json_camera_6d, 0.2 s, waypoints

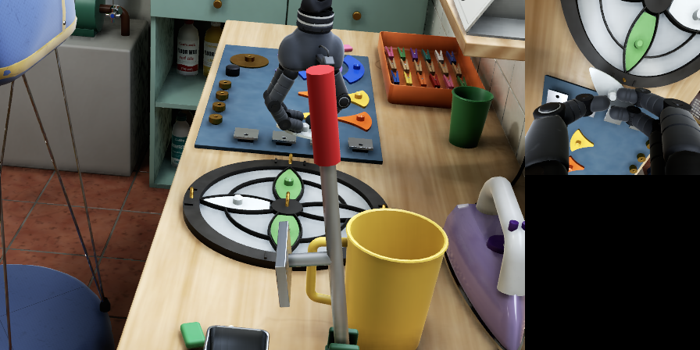R 70 -85 1497, -8 88 47, -97 4 -24, 4, tips 0 -16 159, 15 15 161, -15 6 158. Base. Camera 1522, 7 -89 -46
{"arm": {"position": [0.070, -0.085, 1.497], "rotation": [0.225, 0.474, -0.851, -0.971, 0.036, -0.236], "gripper": 0.004, "thumb": [0.000, -0.016, 0.159], "index": [0.015, 0.015, 0.161], "middle": [-0.015, 0.006, 0.158]}, "base": [0.000, 0.000, 0.000]}

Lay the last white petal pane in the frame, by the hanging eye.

{"arm": {"position": [0.085, -0.051, 1.447], "rotation": [0.406, 0.453, -0.793, -0.911, 0.129, -0.393], "gripper": 0.000, "thumb": [0.000, -0.010, 0.155], "index": [0.015, 0.008, 0.157], "middle": [-0.015, 0.006, 0.157]}, "base": [0.000, 0.000, 0.000]}
